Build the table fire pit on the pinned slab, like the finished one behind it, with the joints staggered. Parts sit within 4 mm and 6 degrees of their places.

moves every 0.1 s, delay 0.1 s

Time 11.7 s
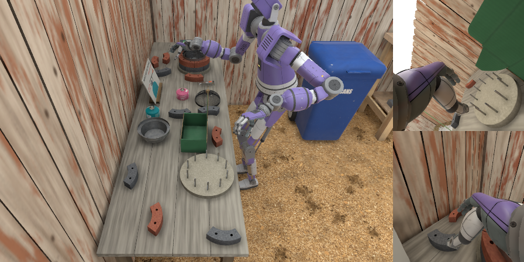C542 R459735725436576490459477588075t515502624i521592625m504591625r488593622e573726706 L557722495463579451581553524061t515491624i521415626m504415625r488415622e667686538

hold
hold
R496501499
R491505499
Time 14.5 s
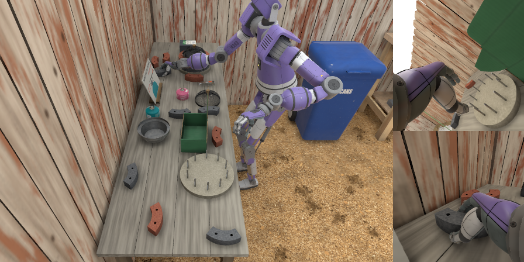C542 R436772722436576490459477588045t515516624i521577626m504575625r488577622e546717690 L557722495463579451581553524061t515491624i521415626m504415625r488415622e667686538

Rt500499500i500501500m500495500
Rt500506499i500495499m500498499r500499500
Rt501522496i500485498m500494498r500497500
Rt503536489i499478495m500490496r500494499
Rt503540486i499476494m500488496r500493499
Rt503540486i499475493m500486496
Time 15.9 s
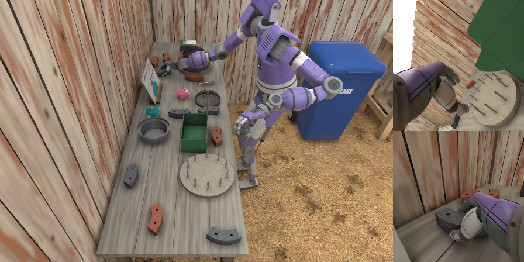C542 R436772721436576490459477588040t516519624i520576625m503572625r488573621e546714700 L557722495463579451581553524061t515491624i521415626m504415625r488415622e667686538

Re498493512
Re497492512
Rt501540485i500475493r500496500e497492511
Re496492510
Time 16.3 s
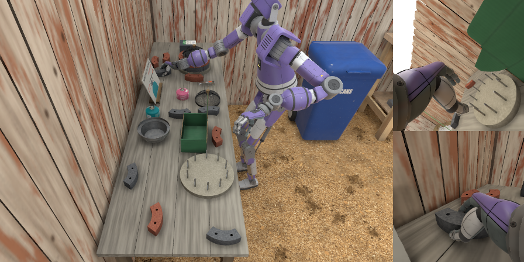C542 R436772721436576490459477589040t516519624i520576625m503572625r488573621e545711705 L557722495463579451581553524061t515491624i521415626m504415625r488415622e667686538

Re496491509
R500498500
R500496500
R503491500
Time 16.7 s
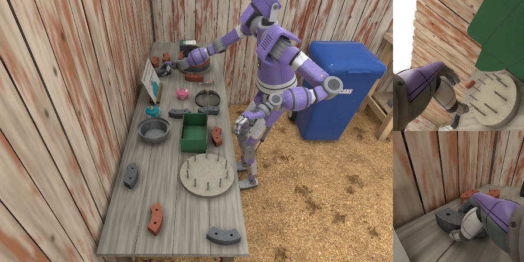C542 R436771721436576490459478589040t515519624i520575625m503572625r487573622e544709708 L556722495463579451581553524061t515491624i521415626m504415625r488415622e667686538

R507484500
R517479498500497501500e522495533
R528475493500494500500
R537475487500492500500
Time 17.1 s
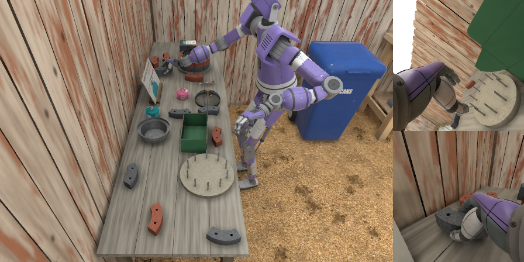C542 R443763720436576488456477587040t515519624i520575625m503572625r487573622e553707721 L556722495463579451581553524061t515491624i521415626m504415625r488415622e667686538

R541476479500491500500
R542478474500491500500
R541478470500491500500e525483528
R539482468500491500500e519484522
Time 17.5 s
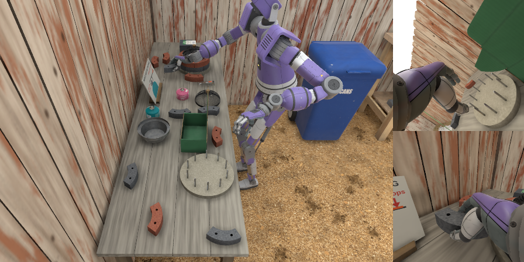C542 R461754709439576480445477581040t515519624i520575625m503572625r487573622e566701735 L557722495463579451581553524061t515491624i521415626m504415625r488415622e667686538

R538484467499491500500e516486517
R539484464499491500500e515489513
R537485464500491500500e512492509
R536487462500491500500e509495506
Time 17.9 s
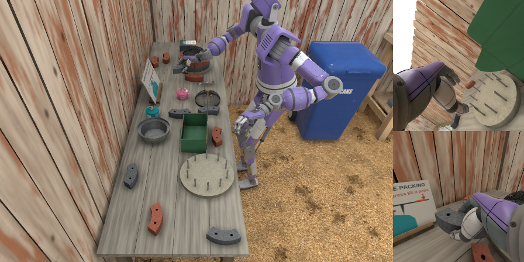C542 R478748694442576472435478573040t515519624i520575625m503572625r487573622e573697741 L557722495463579451581553524061t515491624i521415626m504415625r488415622e667686538

R535488461500491501500e507498503
R535488460500491501500
R534489460500491500500
R533491459500491500500
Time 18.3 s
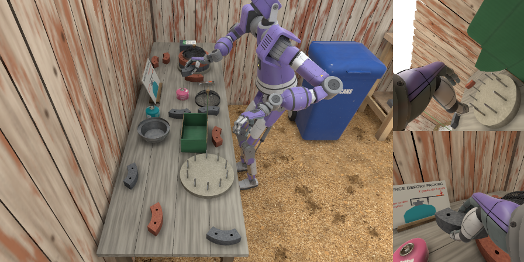C542 R493744677446576465427478564040t515519624i520575625m503572625r487573622e576698741 L557722495463579451581553524061t515491624i521415626m504415625r488415622e667686538

R532492458500491500500
R532492458500491500500e503517488
R532492457499491500500e503519486
R530493458499492500500e504522482
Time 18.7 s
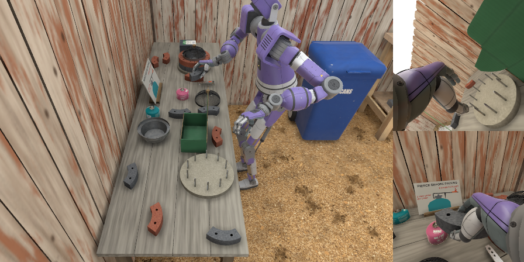C542 R508741659451576458419478554040t515519624i520575625m503572625r487573622e578706736 L557722495463579451581553524061t515491624i521415626m504415625r488415622e667686538

R530494455500491500500e505525477
R529495455500491500500e504525474
R529495454500491500500e505525471
R528496455500491500500e505524469
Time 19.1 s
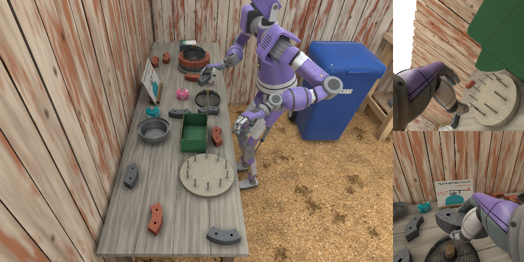C542 R521739640456576452413478544040t515519624i520575625m503572625r487573622e581717725 L557722495463579451581553524061t515491624i521415626m504415625r488415622e667686538

R527497454500491500500e505523467
R526499454500491500500e504522466
R525499452499491500500e503520463
R524500451499491500500e492516463
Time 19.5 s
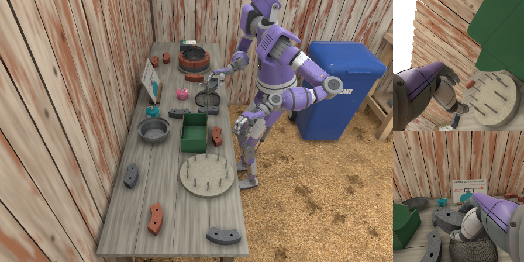C542 R534738616464576446407478531040t515519624i520575625m503572625r487573622e583727709 L557722495463579451581553524061t515491624i521415626m504415625r488415622e667686538

R522500452500492500500e481510464
R520501452500491500500e485509462
R518503450500491499500e494509461
R516505451500491499500e498508461
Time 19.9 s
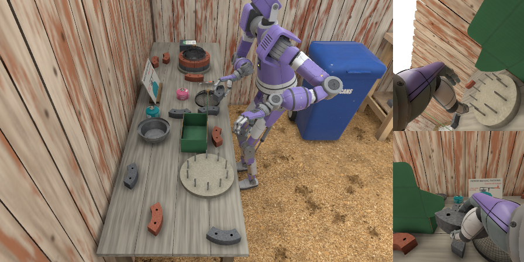C542 R542740598470576443405477520040t515519624i520575625m503572625r487573622e578731693 L557722495463579451581553524061t515491624i521415626m504415625r488415622e667686538

R514505449499491500500e492503460
R511508448500491500500e489501461
R506510449500491500500e491499462
R502511454500492499500e493498468
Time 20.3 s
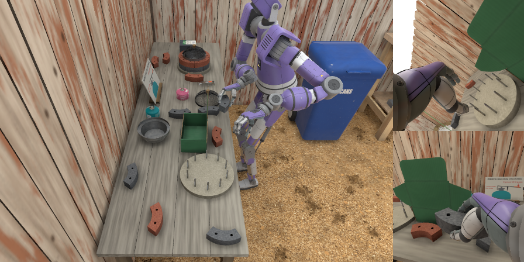C542 R547743575477576439403477508040t515519624i520575625m503572625r487573622e575732675 L557722495463579451581553524061t515491624i521415626m504415625r488415622e667686538

R499510464500492499500e492496477
R497507476499494500500e493496485
R497504487499497500500
R499502495
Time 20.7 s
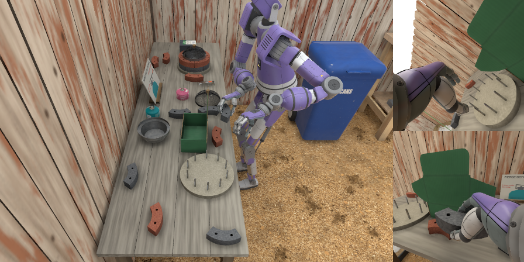C542 R546747563483576437403477499040t515519624i520575625m503572625r487573622e572731668 L557722495463579451581553524061t515491624i521415626m504415625r488415622e667686538

R499500499
hold
hold
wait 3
B500502500
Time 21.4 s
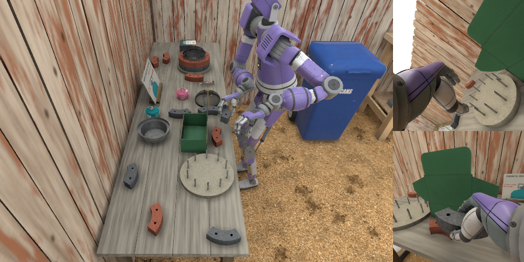C542 R546747563483576437403478499040t515519624i520575625m503572625r487573622e572731667 L557722495463579451581553524061t515491624i521415626m504415625r488415622e667686538

B500506500
B500510500
R501499499 B501513500
B501517500
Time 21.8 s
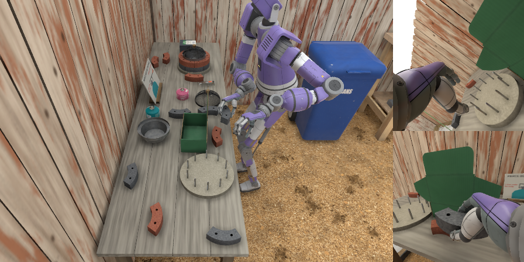C542 R547747559483576437403478499040t515519624i520575625m503572625r487573622e573731664 L557722491463579451581553524061t515491624i521415626m504415625r488415622e668686534

B501520500
B501523500
B501526500
B501529500
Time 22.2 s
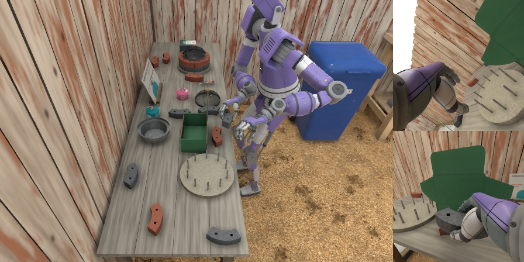C542 R548747550483576437403478499040t515519624i520575625m503572625r487573622e574731654 L558722482463579451581553524061t515491624i521415626m504415625r488415622e669686524

Rt503541485i500476494m502487496r499495499 B501531499
B501534499
B501535500
B501537500
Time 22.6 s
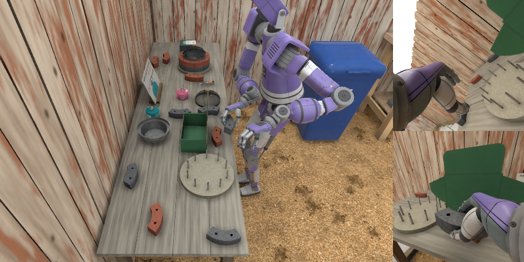C542 R550747536483576437403478500040t515518624i520575625m505572625r487573622e576731640 L560722468463579451581553524061t515491624i521415626m504415625r488415622e671686510

B501538500
B501538500
B501539500
B502540499
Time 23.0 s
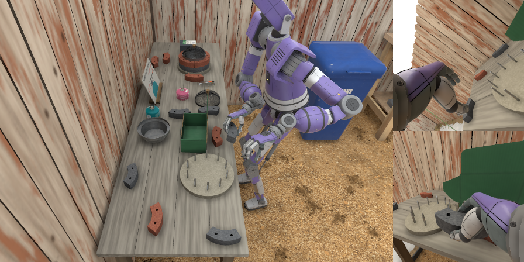C542 R553747517483576437403478500040t515518624i520575625m505572625r486573622e579731624 L563722449463579451581553524061t515491624i521415626m504415625r488415622e674686494

B502540499
B501538500
B501537500
B501536500
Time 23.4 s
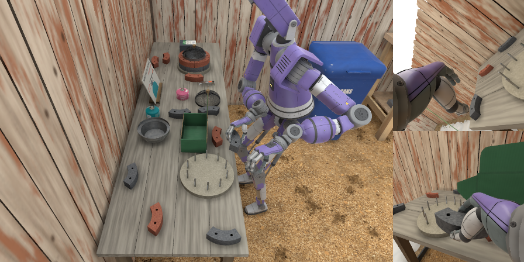C542 R555747503483576437403478500040t515518624i520575625m505572625r486573622e581731607 L565722435463579451581553524061t515491624i521415626m504415625r488415622e676686477

B501534500
B501532500
B501530500
B501528500
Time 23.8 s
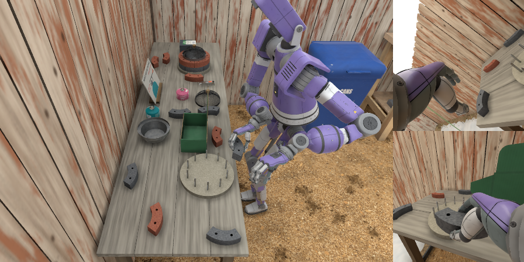C542 R557747487483576437403478500040t515518624i520575625m505572625r486573622e583731593 L567722419463579451581553524061t515491624i521415626m504415625r488415622e678686463

B501525500
B501521499
B501518499
B500515500
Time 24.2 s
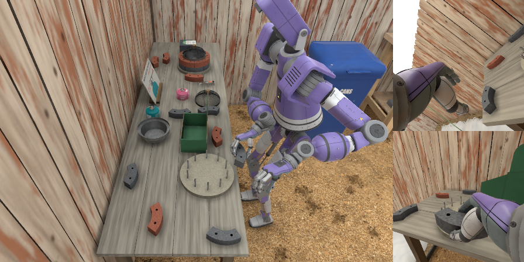C542 R558747478483576437403478500040t515518624i520575625m505572625r486573622e584731584 L568722411463579451581553524061t515491624i521415626m504415625r488415622e679686454

B500512500
B500508500
B500504500
hold
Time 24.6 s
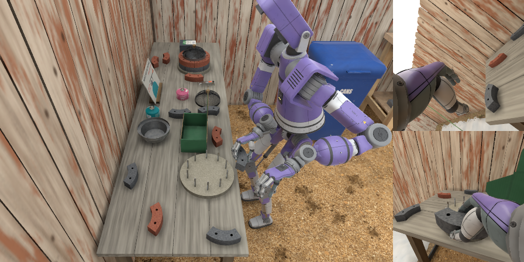C542 R558747475483576437403478500040t515518624i520575625m505572625r486573622e585731580 L569722408463579451581553524061t515491624i521415626m504415625r488415622e680686450

hold
hold
hold
hold
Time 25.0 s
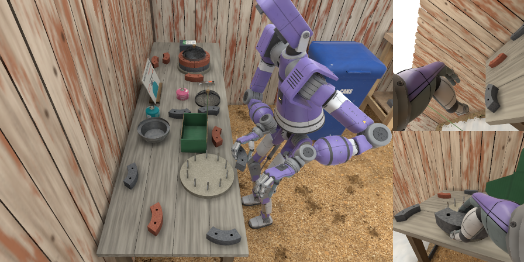C542 R558747476483576437403478500040t515518624i520575625m505572625r486573622e585731580 L569722408463579451581553524061t515491624i521415626m504415625r488415622e680686450

R496498500
R490497499
R480497497
R471497495
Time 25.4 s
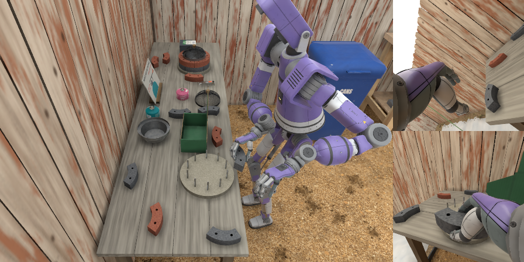C542 R554747475483576437403478500040t515518624i520575625m505572625r486573622e583730580 L569722408463579451581553524061t515491624i521415626m504415625r488415622e680686450

R468499494e482493495
R471500495e482493496
R481500497
R490500499
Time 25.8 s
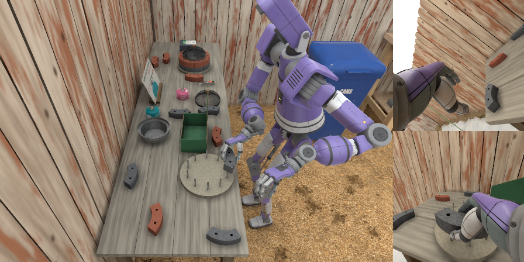C542 R542747472483576437402478500040t515518624i520575625m505572625r486573622e577727578 L568722408463579451581553524061t515491624i521415626m504415625r488415622e679686450

Rt504541484i500477494m499487495r501495499
R499500500
hold
hold
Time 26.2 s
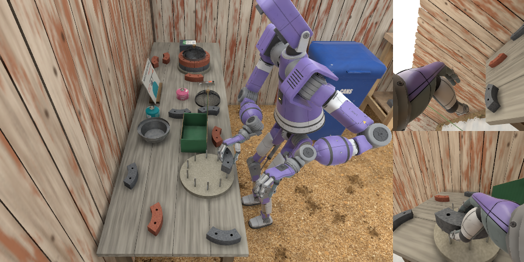C542 R541748472483576437403478500040t515518624i520575625m503572625r487573622e576727577 L569722408463579451581553524061t515491624i521415626m504415625r488415622e680686450

hold
R501502500503499499500
R502505499505499497500
R502506499
R501507500
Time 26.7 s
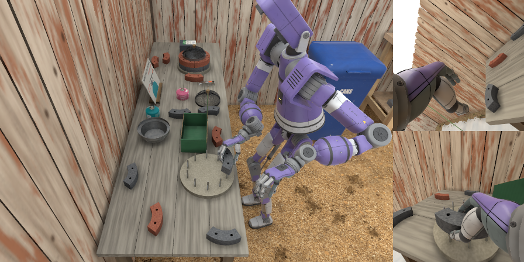C542 R542749472485579440402480498040t515518624i520575625m503572625r487573622e576727576 L569722408463579451581553524061t515491624i521415626m504415625r488415622e680686450

R500509501
R500511501
R500513500
R501516500
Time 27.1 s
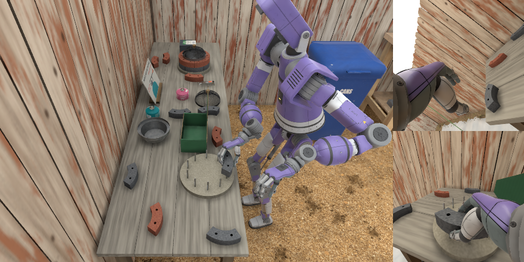C542 R542755472485579441402480498040t515518624i520575625m503572625r487573622e578728577 L569722408463579451581553524061t515491624i521415626m504415625r488415622e680686450

R501517501e501500500
R500518501
R499516501
R500514501
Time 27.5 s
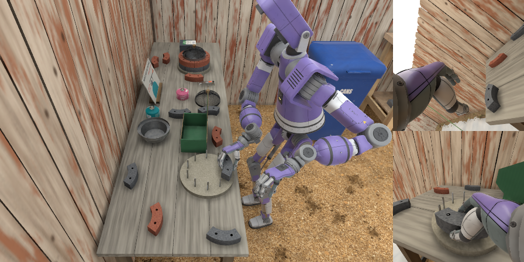C542 R542763472485579440402480498040t515518624i520575625m503572625r487573622e579728577 L569722408463579451581553524061t515491624i521415626m504415625r488415622e680686450

R501509500
R501506500
R500503500
hold
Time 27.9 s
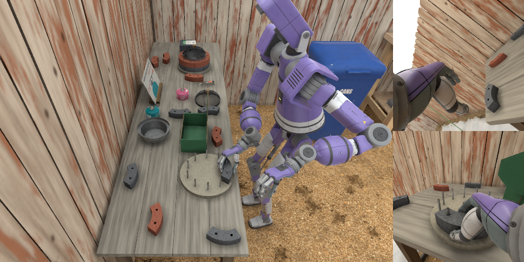C542 R542766472485579440402480498040t515518624i521575625m503571625r487573622e580728576 L569722408463579451581553524061t515491624i521415626m504415625r488415622e680686450

hold
Rt502532491i500482496m501491497r500497499
Rt500511498i500494499m500497499r500499500
Rt500499500i500501500m500501500r500501500
R500500500t500499500i500501500r500502500
R500497500t500499500i500502500m500502500r500502500
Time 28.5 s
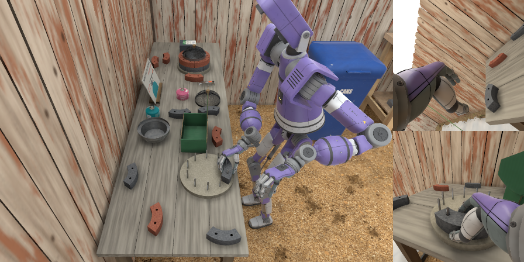C542 R542766472485579441402480498044t516516624i521576625m503573625r487574622e580728576 L569722408463579451581553524061t515491624i521415626m504415625r488415622e679686450

R500494500t499499500i500502500m500502500r500503500
R500487500t499495499i500506500m500506500r500506500
R499480500t499490499i500510500m500510500r500510500e493498502
R498469500500499501500t500489500i500513500m500514500r500513500e489496502
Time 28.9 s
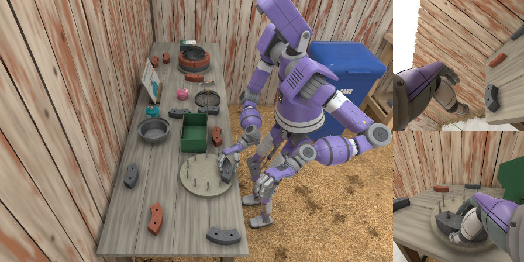C542 R542759472485579440402480498059t515509624i521585625m503581626r487582622e578728577 L569722408463579451581553524061t515491624i521415626m504415625r488415622e679686450

R496460501501499502500t500493500i500508500e488495501
R494452503502497505500i500503500e485493502
R493449505503495508500i500499500e481492504
R491447508503494510500e477490505
